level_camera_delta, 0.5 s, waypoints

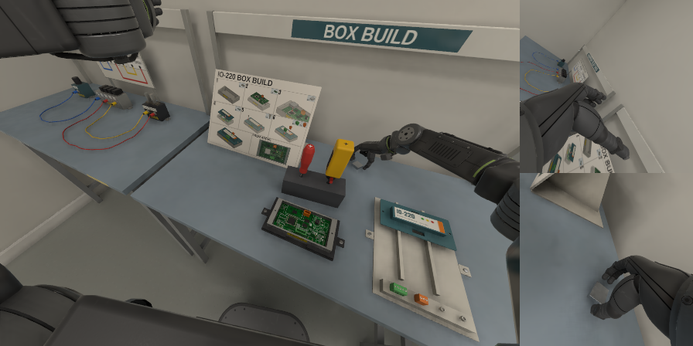R 388 476 489, 0 100 1, -46 -1 89, 46, tips 12 10 104, 20 68 105, 5 69 105, -9 34 55, -18 33 50. L -159 13 445, 52 1 85, 85 -4 -52, 81, tips 13 10 103, 18 -89 104, 3 -89 105, -11 -90 102, -24 -88 86. Base. Camera 497, 0 74 67, 100 0 0

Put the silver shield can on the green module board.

R499506500500500500491t500505500i500495500m500495500r500500500l500500500 L499500500500500500500 B500500500
